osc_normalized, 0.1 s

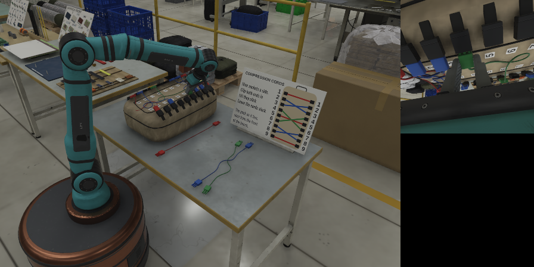R 633 98 185, -21 49 -85, -92 -38 1, 22. Camera 106 -1217 884, 34 76 -56, 91 -41 0

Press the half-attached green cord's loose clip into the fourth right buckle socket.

[0.000, -0.004, -0.002, -0.004, -0.001, 0.001, 1.00]
